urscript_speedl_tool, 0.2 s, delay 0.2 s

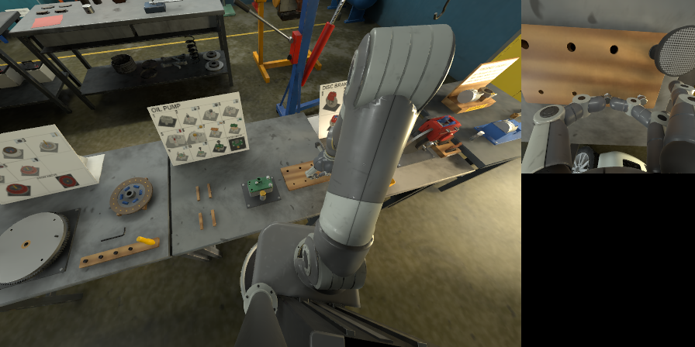R 287 756 422, 0 100 0, 96 0 27, 5, tips 0 -16 158, 30 107 170, 0 13 161, -30 108 170. Base. Head 8 60. Camera 790, 0 87 50, 100 0 0

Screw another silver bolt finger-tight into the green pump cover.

speedl(in_tool([0.001, -0.025, -0.085, 0.00, 0.00, 0.00]), a=5)
rq_move(255)
set_thumb([0.000, 0.000, 0.000])
set_index([0.000, -0.010, 0.001])
set_middle([0.000, 0.000, 0.000])
set_ring([0.000, 0.000, 0.000])
set_base([0.000, 0.000, 0.00])
set_head([0.00, 0.00])
